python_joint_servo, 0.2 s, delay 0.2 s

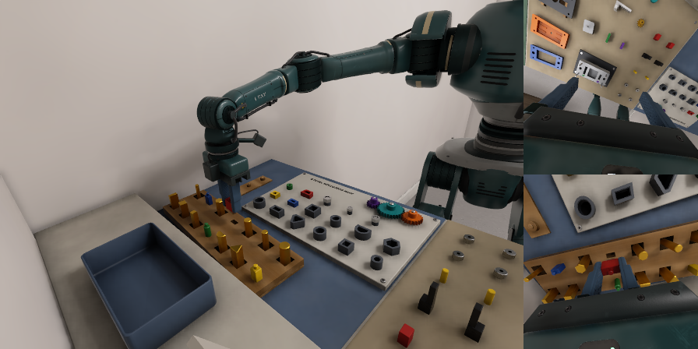R joints 82 54 -87 50 -91 85 13, 544 -505 73, -1 1 -100, 29 96 0, 29. L joints 107 22 -90 74 -76 100 -126, 524 98 270, 0 0 -100, 0 -100 0, 110. Torso joints 412. Base. Camera 959 -111 420, -72 -53 -44, -56 83 -8
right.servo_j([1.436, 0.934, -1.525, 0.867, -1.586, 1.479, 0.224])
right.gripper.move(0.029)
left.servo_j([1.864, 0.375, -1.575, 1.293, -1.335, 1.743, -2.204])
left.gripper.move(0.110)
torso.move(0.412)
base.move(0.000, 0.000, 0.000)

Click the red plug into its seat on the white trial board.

right.servo_j([1.475, 1.084, -1.513, 1.166, -1.603, 1.535, -0.175])
right.gripper.move(0.020)
